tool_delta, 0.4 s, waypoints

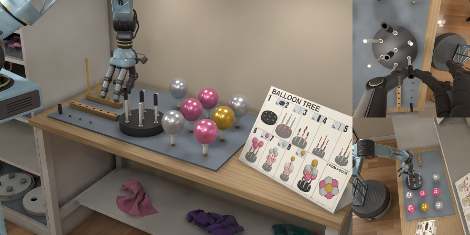R -205 717 1772, -3 100 -7, -53 -7 -84, 10, tips 0 -19 175, 30 94 176, 0 15 177, -30 101 174. Camera 910, 0 43 90, 100 0 0

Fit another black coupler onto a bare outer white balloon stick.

R500499510500499501490t500519491i500500500m500470485r500500500
